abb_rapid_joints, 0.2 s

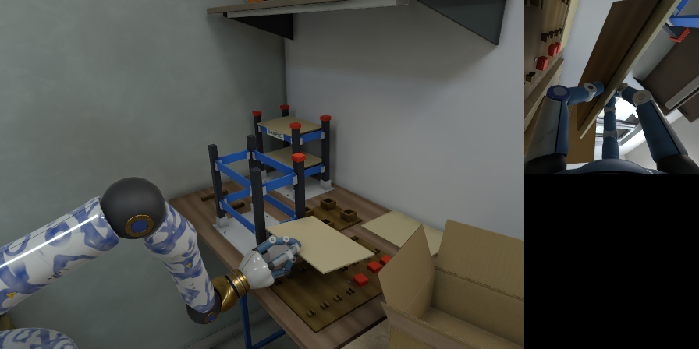R joints 13 63 15 106 -9 -90 -12, 721 -4 137, 98 -1 21, -21 0 98, 4, tips 0 -21 143, 5 -1 145, -5 -1 145. Torso joints 574. Base. Camera 279 -610 649, 47 79 -40, 84 -54 -7
MoveAbsJ [13.2,63.5,15.1,106.4,-8.5,-89.6,-11.8], vmax, fine, tool0;
g_MoveTo 4.4;
Set_thumb [0.0,-20.9,142.8];
Set_index [4.9,-1.2,144.9];
Set_middle [-4.6,-1.2,145.0];
Set_torso [574.4];
Set_base [0.0,0.0,0.0];

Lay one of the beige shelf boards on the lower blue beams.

MoveAbsJ [13.2,63.7,15.1,105.9,-8.6,-89.6,-11.8], vmax, fine, tool0;
g_MoveTo 27.8;
Set_thumb [0.0,-1.3,133.2];
Set_index [-27.1,-16.1,114.9];
Set_middle [28.4,-16.2,114.3];
Set_base [-45.5,0.0,0.1];
